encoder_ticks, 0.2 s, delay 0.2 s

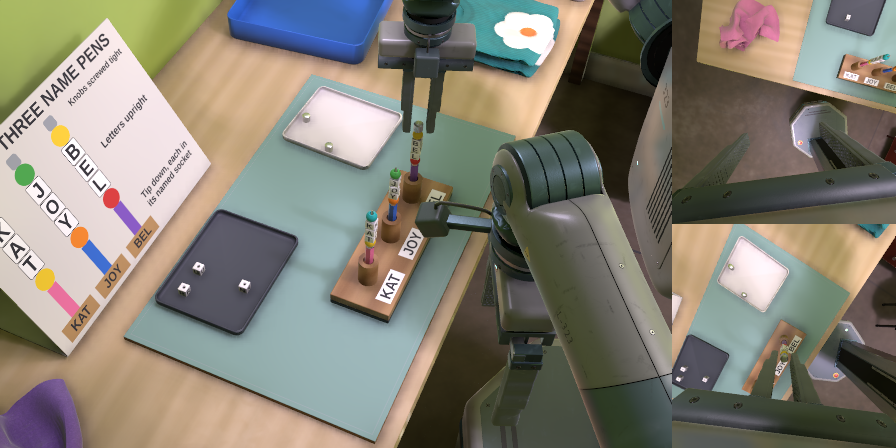R joints 121 42 -108 134 -72 77 -3, 423 -175 199, 0 0 -100, -100 2 0, 23. L joints 132 63 -94 133 127 -101 73, 363 299 332, 0 0 -100, 0 -100 0, 128. Torso joints 625. Base. Camera 513 771 1098, 2 -64 -77, -100 -3 0
3422,2526,815,3572,1234,2925,2016,23,3547,2759,981,3559,3493,902,2882,128,625,0,0,2048

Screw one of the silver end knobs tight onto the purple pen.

3357,2539,894,3572,1220,2981,1309,23,3547,2759,981,3559,3493,902,2882,128,625,0,0,2048
